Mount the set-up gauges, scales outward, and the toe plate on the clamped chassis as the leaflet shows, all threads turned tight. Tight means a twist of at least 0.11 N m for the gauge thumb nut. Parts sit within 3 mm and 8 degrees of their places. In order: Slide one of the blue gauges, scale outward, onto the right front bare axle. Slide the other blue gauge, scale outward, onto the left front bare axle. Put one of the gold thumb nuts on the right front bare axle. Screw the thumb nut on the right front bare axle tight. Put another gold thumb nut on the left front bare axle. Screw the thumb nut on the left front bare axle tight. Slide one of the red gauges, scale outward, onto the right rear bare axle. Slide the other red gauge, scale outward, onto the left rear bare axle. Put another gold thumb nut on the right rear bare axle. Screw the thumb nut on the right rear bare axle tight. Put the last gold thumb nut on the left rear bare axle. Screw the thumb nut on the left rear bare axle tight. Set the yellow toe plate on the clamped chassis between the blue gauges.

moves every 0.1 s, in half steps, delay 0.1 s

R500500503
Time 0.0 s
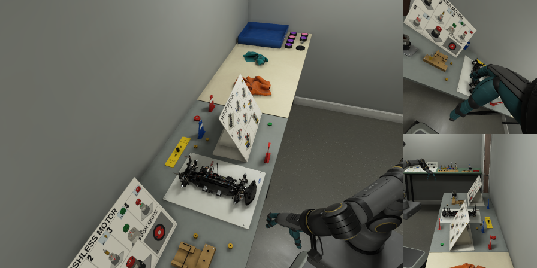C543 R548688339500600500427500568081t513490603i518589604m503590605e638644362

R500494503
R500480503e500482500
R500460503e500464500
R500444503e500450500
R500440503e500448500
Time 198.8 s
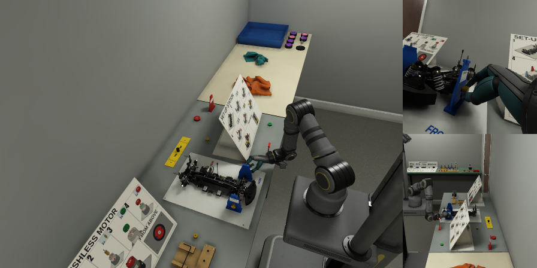C543 R540754452441567454419452533004t513528604i515553605m505536560e584662448

R484498508452500379500t501515495i499486495m500500497
R485502507453502374500t502517494i502483494
R486508504454502378500t502519493i503481493m500500497
R487510501458502385500t502521491i503479491
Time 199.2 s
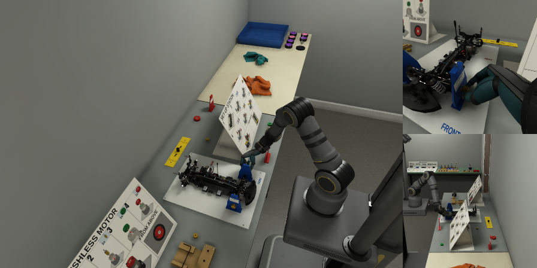C543 R539754452501571429413535535004t513528604i514553605m505536556e571653431

R491512500463502402500m500500498
R495510498470500421500m500501498
R499508498482500457500t501511497i501490497m500500499
R505502497497500499500t500501500i500501500m500500501
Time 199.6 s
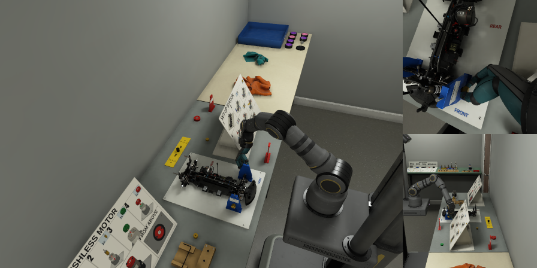C543 R538754453532547418444579524005t513527604i513552605m505537554e560663429

R507498497514502540500t501500500i500502501
R512494497527502571500t500500499i500502500
R512492497536500596500t500499499i500502500
R514490498545500611500t500499500i500503500
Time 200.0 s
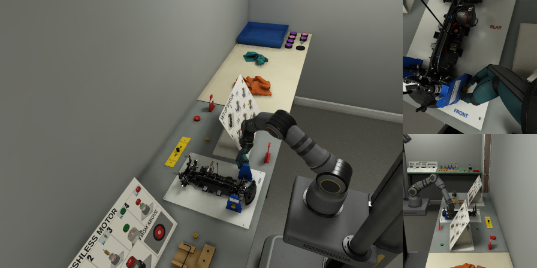C543 R539755452521559422429564529008t513525604i513555605m505537555e567655430

R514492498549500619500t500494500i500506500m500500503
R516496497552502621500i500504500m500500505
R516500497551502620500t499504500i499496500m500500507
R514504496548502612500t499505500i499496500
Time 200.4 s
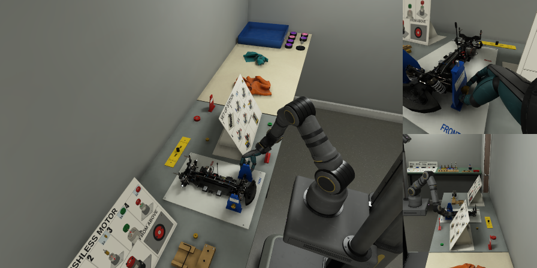C543 R540754452477576439407502537015t513521604i513560605m505537557e579651436

R512506497543502597500i500496500
R507506497534502577500t500503500i501495500
Rt501504499i501495499
R499500498501500502500t501511496i502488496m500500498
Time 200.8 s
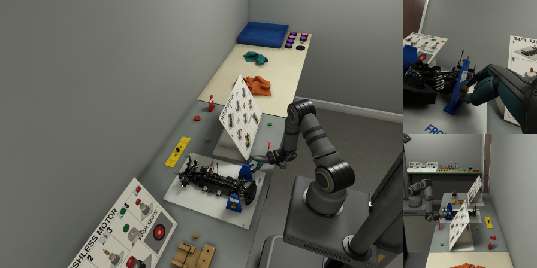C543 R540754452432561459427439530008t513526604i513555605m505537562e587667451

R495496503481498460500t502519493i503481492m500500497
R492494506469498428500t501520492i503480492
R488494508461498406500t502520492i503480492m500500497
R486496509455500389500
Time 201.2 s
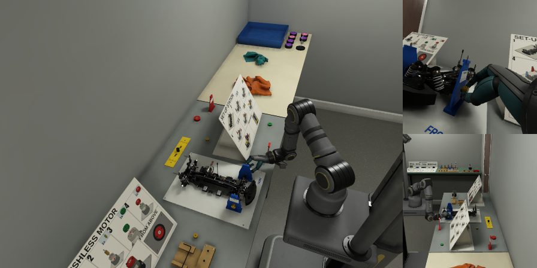C543 R540754452441567454419452533005t513528604i513553604m505537560e585662448

R484500508452500379500m500500497
R484504508451502375500t502519493
R486506504454502378500
R488510503458502387500m500500498
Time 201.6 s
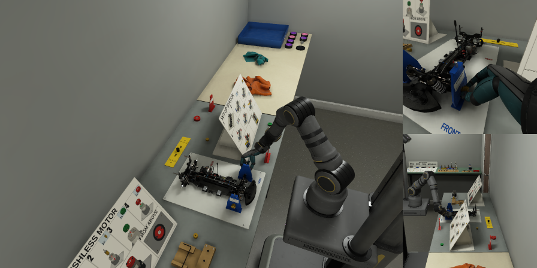C543 R539754452494573432410526535004t513528604i513553605m506537556e575651433

R491510500463502402500
R495510498470502421500
Rt501510497i502490497
R503502496499500498500t500501500i500501500m500500501
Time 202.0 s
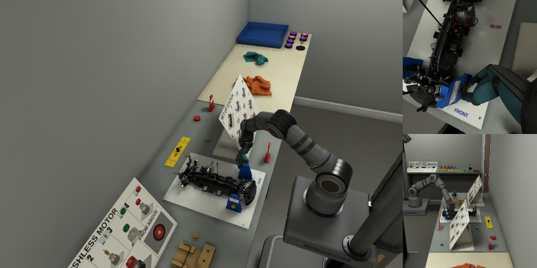C543 R538754453534544417448582523005t513527604i513552605m506537555e560665430

R507498497514500540500t501500500
R512494497527500571500t501500499i500502500
R512492497536500596500t500499499i500502500
R513490499545500611500t500498500i500503500
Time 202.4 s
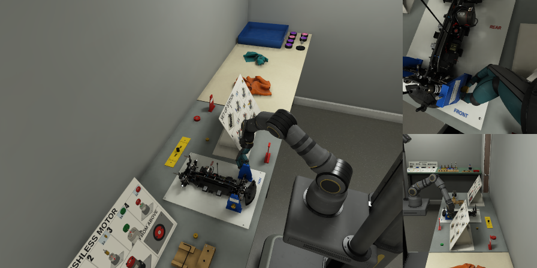C543 R539755452525555420434570527008t514525604i513554605m506537555e564659430

R514492498549500619500t499494500i499505500m500500503
R516496497552502621500m500500505
R516502497551502620500t499504501i500497501m500500506
R514504496548502612500t499504501i500496501
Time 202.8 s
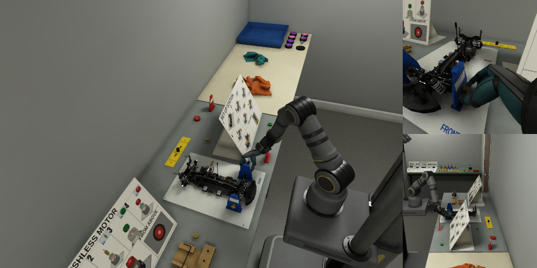C543 R539754452477576439407502537015t513521604i512559605m506537558e580651436

R512506497543502597500t500505500i500495500
R508506494534502577500i500497499
Rt501508498i501491498m500500499
R500500500499500503500t502515495i503484495m500500497
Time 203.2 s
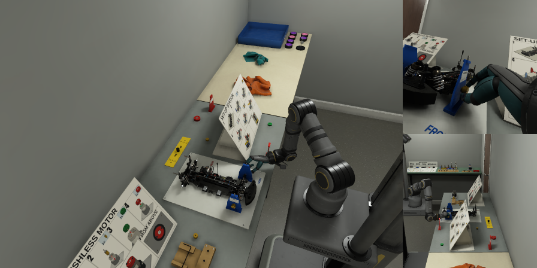C543 R540754452432561459427439530008t513525604i512555605m506537562e588667452

R495496504481498460500t502522491i504477491
R490494507469498428500m500500497
R485494507461498406500t501517494i501481493m500500497
R485496507455500389500t502520492i500480491
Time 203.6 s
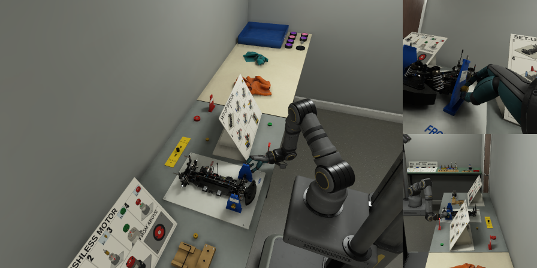C543 R540754452446569452416459535004t513528604i517552605m506537558e584657444

R484500508452500379500t502521491i501479491m500500497
R485504507453500374500t502520492
R486506502454500378500t502521492m500500498
R487508500457500388500t503522491m500500498
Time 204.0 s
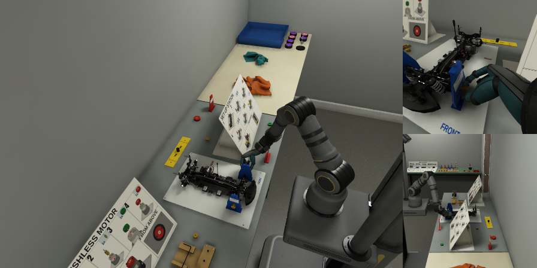C543 R539754453493573432410526536004t513527604i523550605m506537555e576651433

R491510495468500411500t505523491
R497508495482498447500
Rt503521491i493490495m500501499
hold
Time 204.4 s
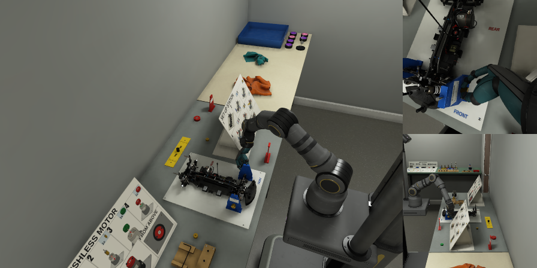C543 R538754453528551419440575526001t512527604i523544603m506537554e563660430

hold
Ri499487494
R513512500495500489500t500512496i499491496
R512514501487500473500t500506498i498496498m500500501
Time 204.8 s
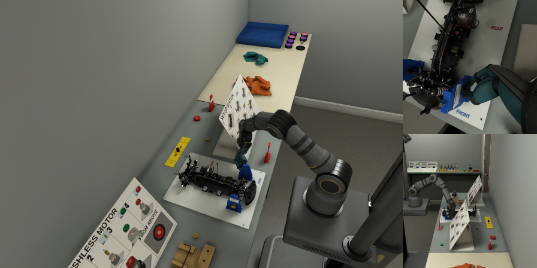C543 R537753452530550418441577525000t514532602i517546603m506538553e562661430

R509514500487500467500t499501500i497501500m500499502
Rt500501500i498501501m500499503
hold
R516508501498498496500i498502501m500500503
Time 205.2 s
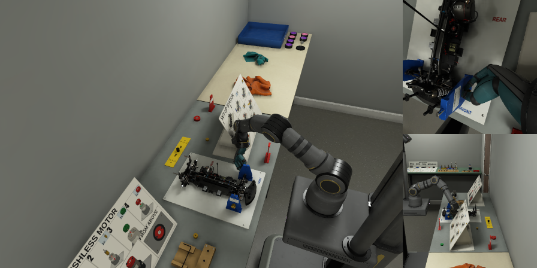C543 R536754452536540416453586520000t513530603i515545603m506537555e559667430

hold
hold
R518508501499500498500
Rt501502500i499504501m500500501
Rt500496501i498509502m500500503
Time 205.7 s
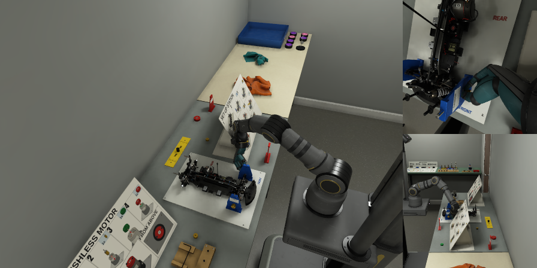C543 R536754452537539415454586519000t513529603i515545603m506537558e559667431

Rt500490501i498514503m500500504
Rt500489501i498514502
Rt499491501i498510501
Rt500496500i499504500
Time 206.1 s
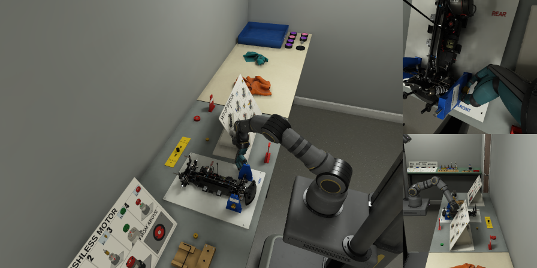C543 R538755452537539415454587520014t513521604i514557605m506537561e559667431

hold
hold
hold
hold
R502498499506500517500
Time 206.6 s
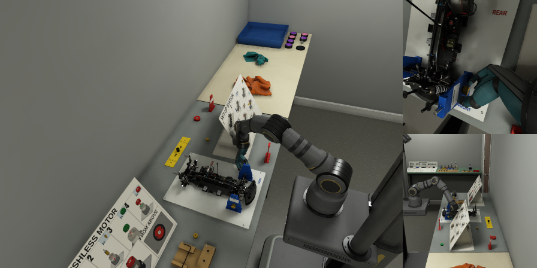C543 R538755452537538415454587519019t513517604i513561605m506537562e559667431

R504494498515500537500t500506499i500494499
R506490499526500565500t500501500i500498500
R509490500534500583500t500508499i501493499
R512490501542500604500t500499500i500502500
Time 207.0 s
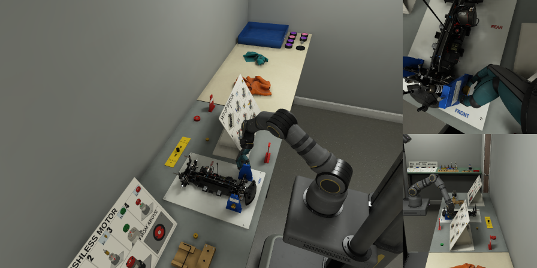C543 R539755452521559422428564529014t513521604i513557605m506537562e566657430

R513492500549500614500
R514494498552502621500t500496501
R515498495552502621500t500501501i500499501
R514502496550502616500t500504500i500495500
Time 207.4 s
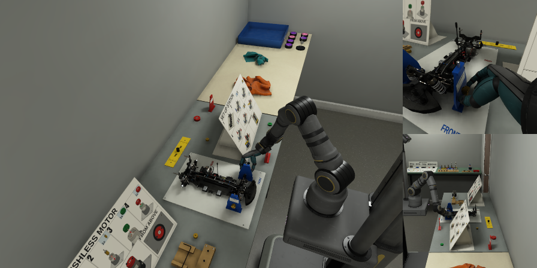C543 R539754452476576439407501538017t513519604i513560605m506537562e579650435

R512506497547502606500t500506500i500496500
R509508496538502586500t500505500i500495500
R507506497527502562500t500504500i500496500
R502502499508500523500t500501500i500498500
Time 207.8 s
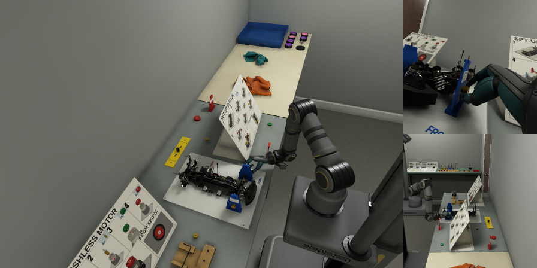C543 R540754452432561459427439530009t513525605i513555606m506537562e588664450

R498498501492500482500t500509497i501491497m500500499
R491494504476498443500t501517494i503482493m500500497
R488494508466498417500t502521492i504479491
R486494509456498397500m500500497
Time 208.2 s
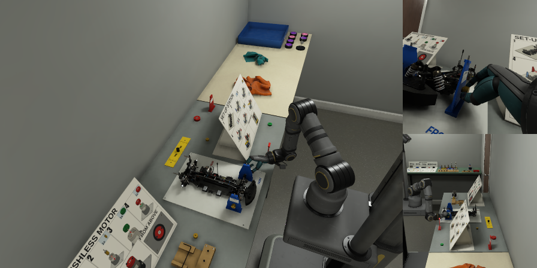C543 R540754452441567455419452533005t513527604i514553605m506537560e587664450

R486496509452500383500t502521492i501480492m500500497
R485500507452502377500
R485504505453502374500t503521491m500500497
R487508506456502382500
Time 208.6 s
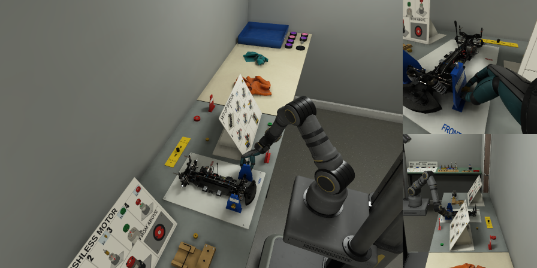C543 R539754452494573432410525536005t513528604i513553605m506537557e578651435

R490512502459502393500
R494512501468500411500t503520492m500500498
R497510499475500437500t502516494i502485494
R502504499492500477500t501506499i501495499m499500500
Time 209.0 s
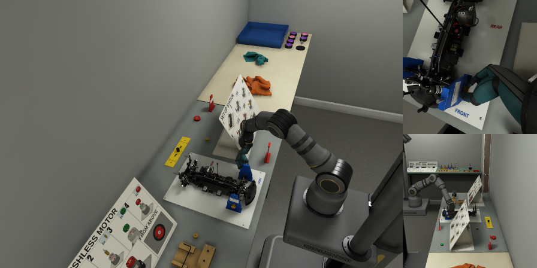C543 R538754452532547418444579524005t513527604i514552605m506537554e563661430

R505500497507502519500t500501500i500501500m500500501
R510494498522500556500t500500499i500502500
R512492497532500582500t500500499i500502500
R513492499540500605500t500499500i500502500
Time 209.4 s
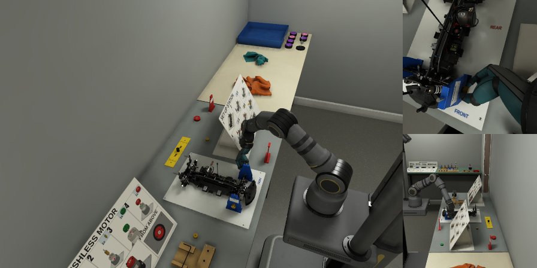C543 R538755452525555421434570527008t513525604i514554605m506537555e563660430

R514492498545500616500t500494500i500505500m500500502e593452534
R516494497550502622500t500493500i500506500m500499504e583490556
R516498497553502623500t500502500i499498500m499499507
R514502498552502617500i499497500
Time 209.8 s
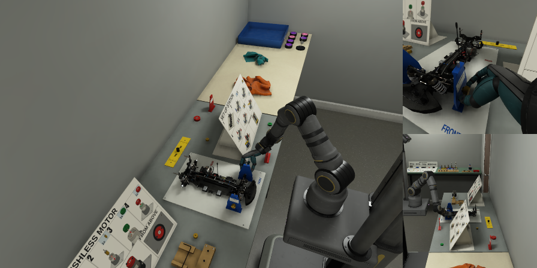C543 R540754451469575442408491537015t513520604i513559605m506536559e581652438

R512506497546502604500t500504500i500496500
R509506496535502585500t500504500i500496500
R506506495525502563500i500496500m500501501
R502502499508502523500t500499500i500499500
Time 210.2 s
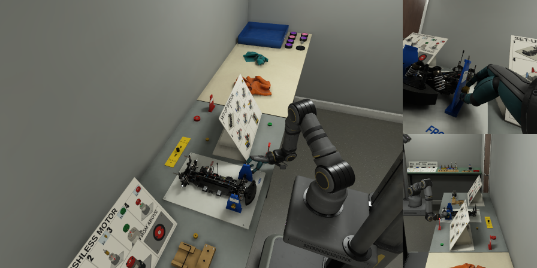C543 R540754451430559460429436530007t513526604i513555605m505536562e588668452

R496498502493500481500t500506498i501492497m500500499
R491494504476498443500t501513496i503485495m500500497
R488494508466498417500t501514495i502486495
R486494509456500397500m500500497
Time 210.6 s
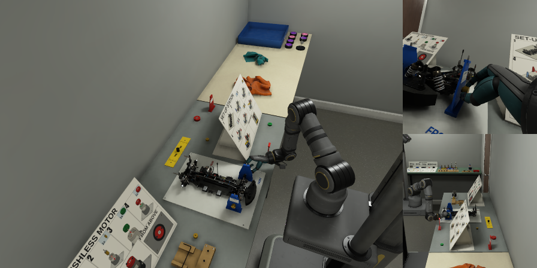C543 R540754452446569452416459535005t513527604i514553605m505537560e585659446

R486496509452500383500t501515495i501485495m500500497
R485500509452500377500t501517494i502483494
R485506507453502376500t502519493i504480492m500500497
R486508504456502382500
